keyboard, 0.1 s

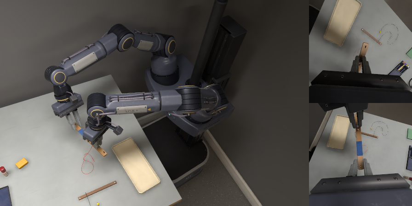R -208 1042 646, 31 86 -41, -67 -11 -73, 17. L -111 1034 560, -3 99 -11, -52 -11 -85, 9. Camera 1240, 9 80 60, 99 -11 0

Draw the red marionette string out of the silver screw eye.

R> x17 L> s3 e6 l1 x1
